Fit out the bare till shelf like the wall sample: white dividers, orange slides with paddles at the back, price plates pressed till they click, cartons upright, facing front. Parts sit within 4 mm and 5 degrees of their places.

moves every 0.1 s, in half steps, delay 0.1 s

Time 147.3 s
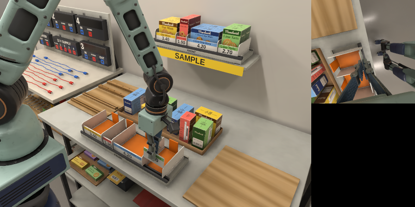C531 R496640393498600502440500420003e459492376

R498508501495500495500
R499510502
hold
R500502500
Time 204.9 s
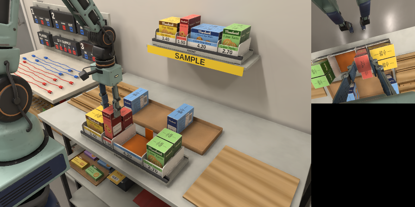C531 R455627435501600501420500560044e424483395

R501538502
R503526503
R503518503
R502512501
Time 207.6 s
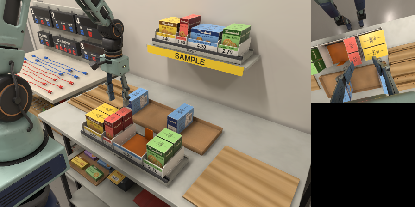C531 R461622460501600500419500559067e427491410

R529516619502498499500
R527516619502498501500
R527516617
R526516609500498500500
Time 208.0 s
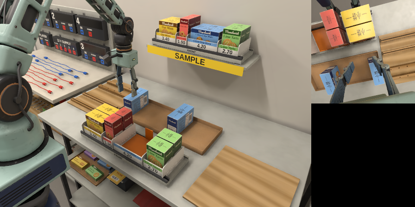C531 R468626489500600500419500558067e433506426

R524518593
R518522572
R512526549
R509532531
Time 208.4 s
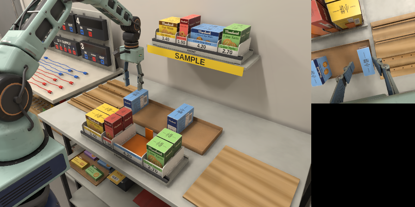C531 R471630506500600499418500557067e436521436

R505534519
R503528510
R501518504
R500508500
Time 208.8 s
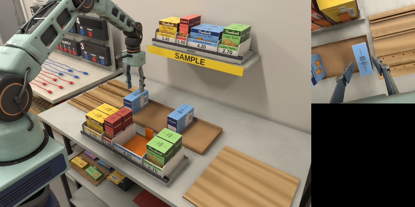C531 R472636508500600500418500557067e437526439

R500504500
R500502500
hold
hold
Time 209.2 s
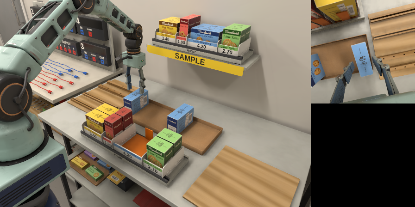C531 R472637508500600500418500557067e437526439

hold
R502514499
R504530501
R502538501
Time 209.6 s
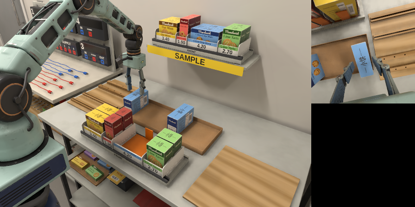C531 R472640508500600500418500557067e438528440

R501536502
R499528498
R502518499500498500485
hold
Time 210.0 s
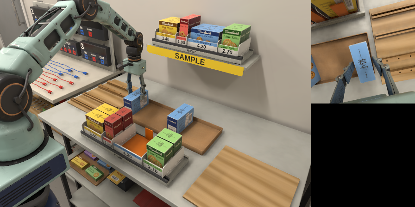C531 R473646508500600500418500557066e439532441

R500502500
hold
R500496500
R500476500
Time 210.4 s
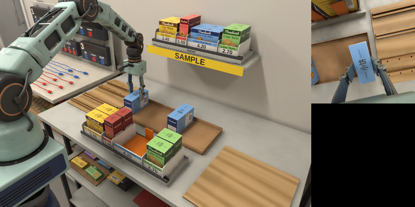C531 R473646508500600500418500557054e439532441

R499454498500498500500
R500440494500488500500
R502436485500478500500
R506438469500470500500
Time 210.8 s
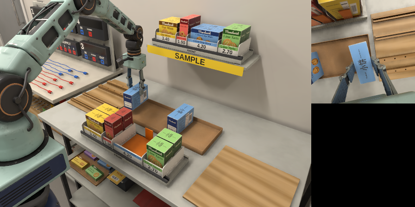C531 R473635507500600500413500549054e438524437

R509442450501464502500
R511448428501458502500
R515450413500452500500
R514448401500446500500
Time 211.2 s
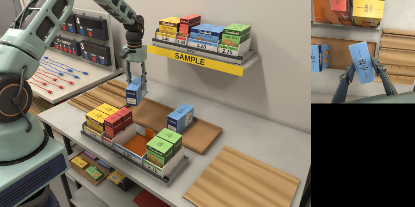C531 R475623492500600501402500520054e440508425

R516448394498442501500
R519448389498440501500
R516446387498440501500
R517446389498442501500
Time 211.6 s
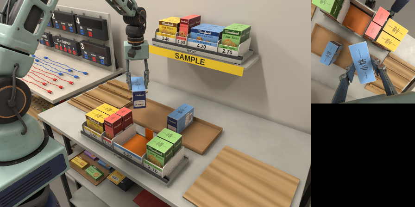C531 R479612468500600501403501475054e440493406

R518448393498444501500
R517456404499450502500
R513466420499458502500
R511482435498464501500
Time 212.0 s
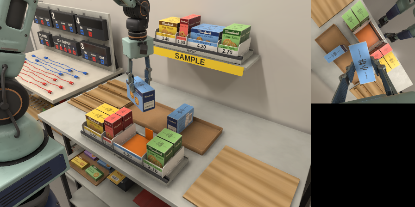C531 R483602447500600501419500441054e437484390

R509494442498470501500
R508506448498474501500
R507518457500476500500
R505532465500480500500
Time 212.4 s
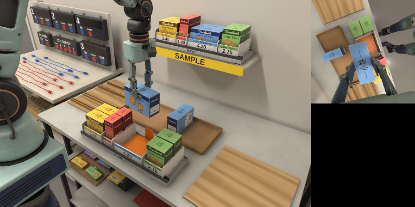C531 R485604436500600500434500425054e435482384

R503544474498484501500
R503558482498490501500
R502566491
R501562496e527518528
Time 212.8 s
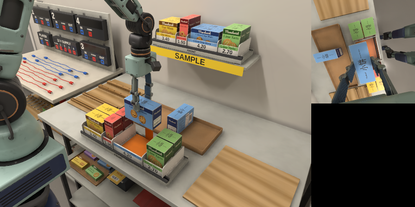C531 R486616432500600500440500420054e441485386

R499552498
R499534498
R499520498
R500510500
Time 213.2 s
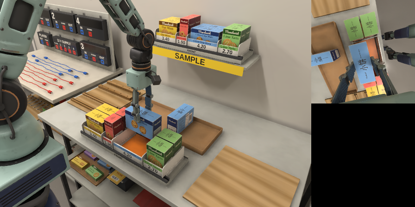C531 R485624431500600500440500420054e445488391

R500506500
hold
hold
hold
R499516502499498498500
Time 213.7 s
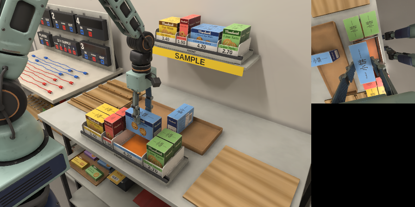C531 R485625431500600500440500420054e446489391

R499534502501498496500
R499548502
R500550500
R502546501
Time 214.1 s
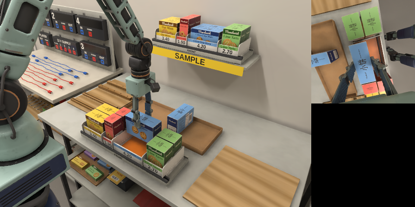C531 R485633432502600500441501420054e450493396

R501538502
R500526500
R500516500
R500510500
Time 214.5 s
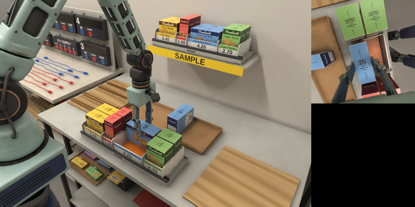C531 R486641432502600500441501420054e453496399

R500508500
hold
hold
R500500500
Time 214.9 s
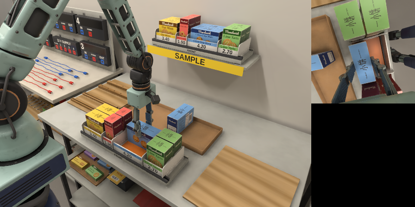C531 R486642432502600500441501420054e454497399

hold
hold
hold
R500500500500500500509
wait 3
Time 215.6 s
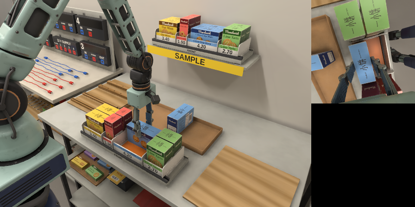C531 R486642432502600500441501420063e454497399

R500492500
R500474500
R500460500500504500500
R501456502500514500500
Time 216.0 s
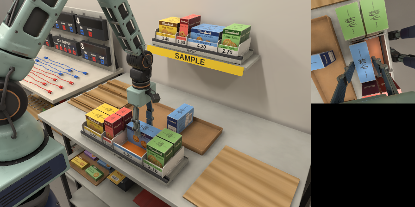C531 R486638432502600500440501420063e451494397

R506458507498524501500
R516466514498528501500
R525474522501530502505
R534482532501536502500
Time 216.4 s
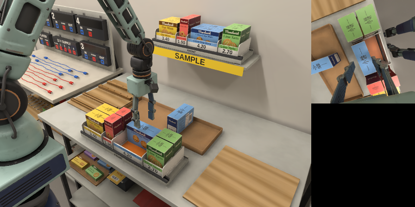C531 R488630434502600499427501432063e448492396

R544488538500544500500
R553496548500552500500
R561498554500558500500
R569502560500564500500
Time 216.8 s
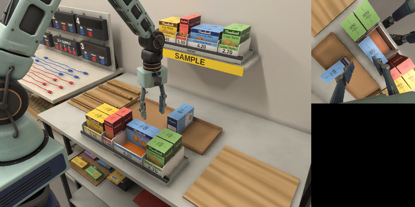C531 R498627443501600499408500462068e451497403

R572502563500568500500
R572504563500570500500
R569504562501568498500
R563504555501560498500
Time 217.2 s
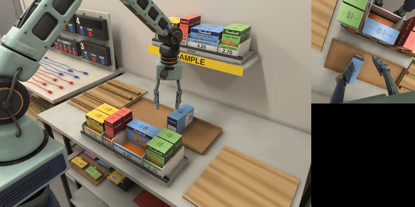C531 R513628457499600499401499513068e457510414

R555506547501550498500
R543514534501542498500
R530524525502534499500
R517530516502530499500
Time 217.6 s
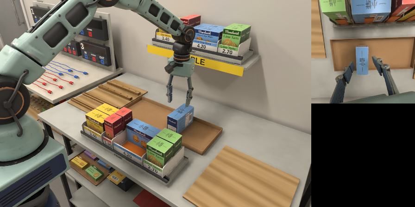C531 R524630467500600499412500548068e462522421

R511530509501524498500
R505522505501516498500
R502516501500510500500
R500508500
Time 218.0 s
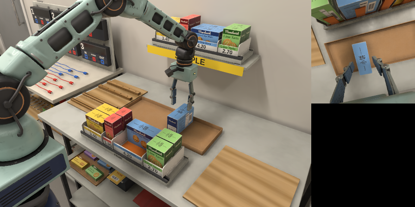C531 R526636468500600500421500561068e463526423

R500506500500502500500
hold
hold
hold
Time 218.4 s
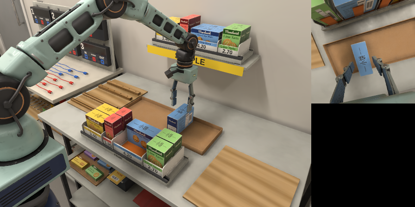C531 R526637469500600500422500562068e463526423

R499514498
R501530496
R501540498499502498500
R502538499
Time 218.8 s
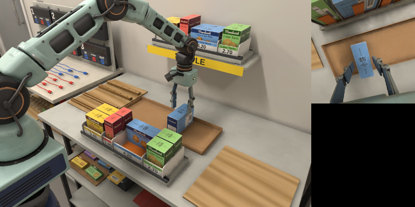C531 R526643468500600500422501563068e464529424

R498530501
R500518500502500499484
R500508500
hold
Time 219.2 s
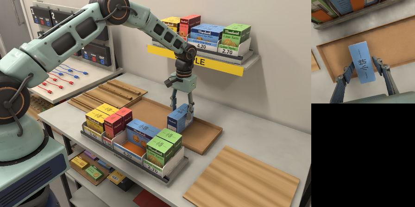C531 R526647468501600500422500563061e465531424

hold
R500496500
R500476500
R500450500500496500500
